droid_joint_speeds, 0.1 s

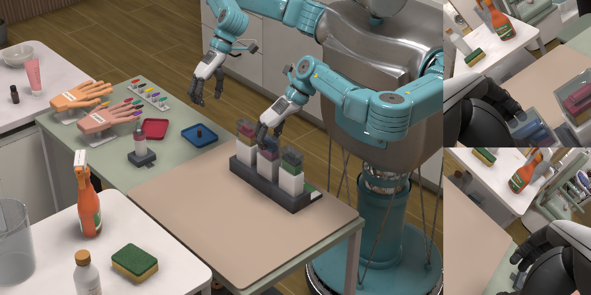R joints 128 66 -102 130 71 -76 67, 492 -256 217, 0 0 -100, 100 -1 0, 41, tips 15 19 124, 21 74 125, 4 74 125. L joints 111 14 -92 118 59 -86 110, 460 -45 169, -2 -20 -98, -100 0 2, 28, tips 15 -24 125, 21 -67 126, 4 -68 125. Torso joints 200. Base. Camera 1556 1146 1279, -51 -64 -57, -77 63 -3

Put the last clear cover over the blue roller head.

[0.00, 0.00, 0.00, 0.00, 0.00, 0.00, 0.00, 0.57, 0.000, 0.000, 0.000, 0.000, 0.000, 0.000, 0.000, 0.000, 0.000, 0.00, 0.00, 0.00, 0.00, 0.00, 0.00, 0.00, 0.69, 0.000, 0.000, 0.000, 0.000, 0.000, 0.000, 0.000, 0.000, 0.000, 0.000, 0.000, 0.000, 0.00]
